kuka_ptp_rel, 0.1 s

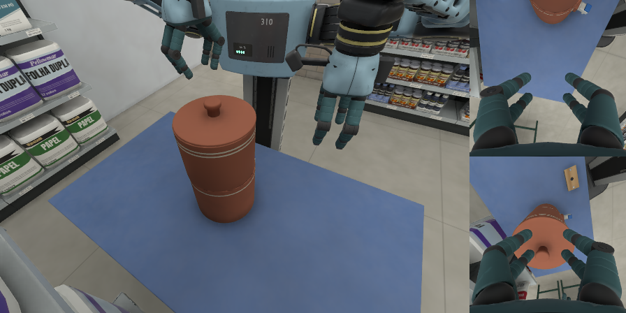R joints 125 20 -92 83 -59 101 98, 441 -41 408, 2 2 -100, -84 54 -1, 45, tips 19 -31 131, 19 31 131, -19 30 131, -19 -30 131. L joints 114 46 -91 85 -75 107 -137, 503 243 350, 0 0 -100, -100 -4 0, 50, tips 19 33 131, 19 -33 131, -19 -33 131, -19 34 131. Torso joints 645. Base. Camera 838 194 596, -64 -26 -72, -33 94 -5

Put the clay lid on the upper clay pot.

R: PTP_REL {A1 -0.01, A2 0.12, A3 0.03, A4 0.23, A5 0.01, A6 -0.05, A7 0.11}
R: GRIP(44.0)
L: GRIP(50.0)
